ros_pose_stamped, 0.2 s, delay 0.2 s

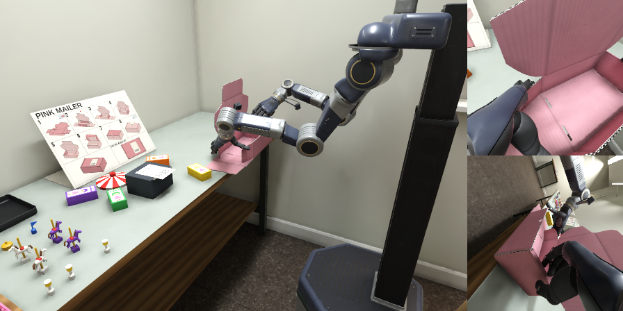R 577 -147 859, 54 20 -82, -11 98 17, 19, tips 16 30 123, 21 71 125, 4 57 113, -12 69 122, -28 71 109. L 566 117 823, -27 -54 -80, -96 16 22, 96, tips 14 36 106, 21 -130 106, 4 -131 108, -13 -130 104, -30 -124 85. Base. Camera -23 1152 1324, 45 -79 -41, -87 -49 -2
right_pose: {position: {x: 0.5770, y: -0.1473, z: 0.8586}, orientation: {x: -0.026, y: 0.953, z: 0.098, w: 0.285}}
right_gripper: {position: 0.0188}
right_thumb: {thumb_x: 0.0155, thumb_y: 0.0299, thumb_z: 0.1230}
right_index: {index_x: 0.0208, index_y: 0.0706, index_z: 0.1250}
right_middle: {middle_x: 0.0045, middle_y: 0.0568, middle_z: 0.1130}
right_ring: {ring_x: -0.0124, ring_y: 0.0687, ring_z: 0.1220}
right_little: {little_x: -0.0279, little_y: 0.0708, little_z: 0.1090}
left_pose: {position: {x: 0.5665, y: 0.1168, z: 0.8227}, orientation: {x: 0.638, y: -0.701, z: 0.114, w: 0.298}}
left_gripper: {position: 0.0960}
left_thumb: {thumb_x: 0.0144, thumb_y: 0.0362, thumb_z: 0.1064}
left_index: {index_x: 0.0209, index_y: -0.1296, index_z: 0.1063}
left_middle: {middle_x: 0.0038, middle_y: -0.1306, middle_z: 0.1079}
left_ring: {ring_x: -0.0126, ring_y: -0.1304, ring_z: 0.1042}
left_little: {little_x: -0.0303, little_y: -0.1240, little_z: 0.0848}
base: {forward: 0.0000, left: 0.0000, turn_left: 0.000}

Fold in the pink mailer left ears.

right_pose: {position: {x: 0.5902, y: -0.1469, z: 0.8305}, orientation: {x: -0.019, y: 0.938, z: 0.052, w: 0.342}}
right_gripper: {position: 0.0121}
right_thumb: {thumb_x: 0.0166, thumb_y: 0.0387, thumb_z: 0.1211}
right_index: {index_x: 0.0207, index_y: 0.0638, index_z: 0.1241}
right_middle: {middle_x: 0.0044, middle_y: 0.0655, middle_z: 0.1249}
right_ring: {ring_x: -0.0124, ring_y: 0.0658, ring_z: 0.1220}
right_little: {little_x: -0.0279, little_y: 0.0679, little_z: 0.1090}
left_pose: {position: {x: 0.5681, y: 0.1165, z: 0.8208}, orientation: {x: 0.638, y: -0.701, z: 0.115, w: 0.297}}
left_thumb: {thumb_x: 0.0152, thumb_y: 0.0351, thumb_z: 0.1065}
left_index: {index_x: 0.0209, index_y: -0.1294, index_z: 0.1063}
left_middle: {middle_x: 0.0039, middle_y: -0.1306, middle_z: 0.1078}
left_little: {little_x: -0.0306, little_y: -0.1256, little_z: 0.0835}
base: {forward: -0.0002, left: 0.0001, turn_left: 0.000}
